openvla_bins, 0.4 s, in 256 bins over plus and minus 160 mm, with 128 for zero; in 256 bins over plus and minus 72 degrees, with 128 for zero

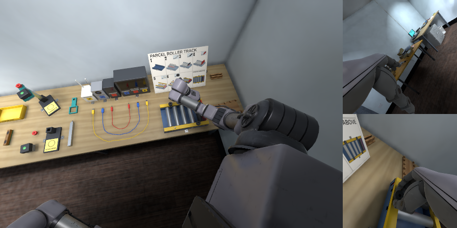R 152 -105 954, 0 38 93, 100 1 -1, 21, tips 15 28 124, 22 64 125, 5 65 126, -12 43 56, -28 40 51. L -487 558 451, 4 75 66, 36 -62 69, 96, tips 15 12 123, 26 -105 124, 5 -106 125, -16 -106 122, -40 -102 103. Base. Head -60 68. Camera 924, 0 -38 -93

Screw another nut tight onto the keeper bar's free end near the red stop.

128 128 128 128 125 122 50 127 120 130 128 132 129 128 134 130 128 128 128 128 128 128 128 128 128 128 128 128 255 128 128 128 128 128 128 128 128 128 128 128 128 128 128 128 128 128 128 128 128
